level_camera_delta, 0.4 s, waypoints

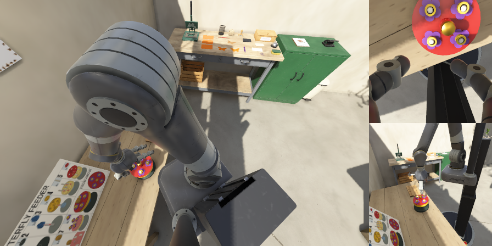R -286 704 158, 0 100 0, 61 0 79, 54, tips 0 -40 176, 30 124 157, 0 38 178, -30 125 157. Base. Camera 943, 0 85 53, 100 0 0

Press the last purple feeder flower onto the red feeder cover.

done
